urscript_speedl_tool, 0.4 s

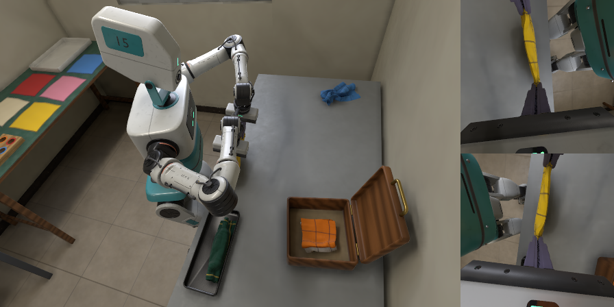R -133 917 663, -15 99 4, 95 15 -26, 2. L -86 916 836, -14 99 4, -95 -15 26, 2. Base. Camera 1052, -11 77 62, 99 15 0

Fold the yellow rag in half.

speedl(in_tool([-0.002, 0.087, 0.049, 0.15, 0.00, 0.00]), a=5) # right
rq_move(255) # right
speedl(in_tool([0.001, -0.087, 0.051, -0.15, 0.02, 0.00]), a=5) # left
rq_move(255) # left
set_base([0.000, 0.000, 0.000])
